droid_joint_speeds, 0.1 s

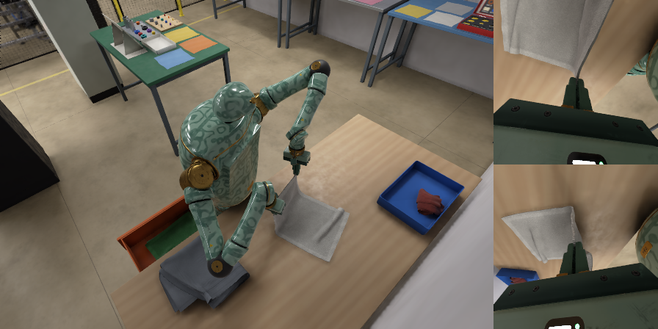R joints 57 40 -48 142 121 -130 -139, 338 -120 979, 10 29 -95, -100 0 -10, 3. L joints 136 30 -129 139 108 -59 24, 337 118 979, 10 -10 -99, -99 0 -10, 3. Torso joints 308. Base. Camera 586 -678 1975, -36 55 -75, 87 48 -6

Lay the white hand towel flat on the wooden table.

[0.16, -0.01, -0.21, -0.14, 0.27, -0.02, 0.09, 1.00, -0.14, 0.03, 0.02, -0.13, 0.38, -0.02, -0.38, 0.98, 0.000, 0.000, 0.000, 0.00]
